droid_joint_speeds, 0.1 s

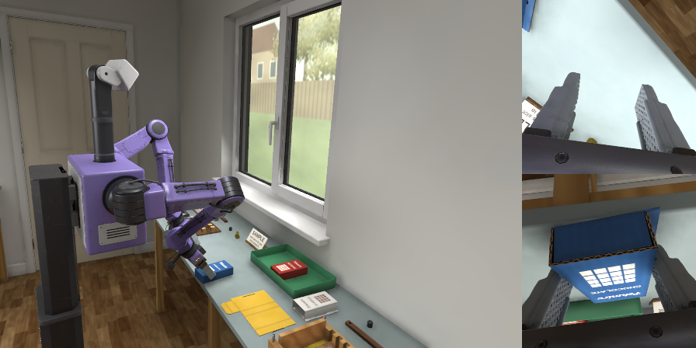R joints 93 7 45 115 -120 -82 156, 407 -23 794, 58 0 -81, -1 100 0, 77. L joints 124 14 19 132 15 42 -15, 418 151 840, 46 -11 -88, -38 87 -31, 56. Torso joints 779. Base. Camera -163 -1161 1486, 57 79 -22, 82 -58 4

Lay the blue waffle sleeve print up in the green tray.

[0.37, 0.21, 0.14, 0.01, 0.31, 0.21, -0.42, 0.20, 0.35, -0.77, -0.19, -0.21, 1.05, -0.97, -0.40, 0.00, 0.000, 0.000, 0.000, 0.00]
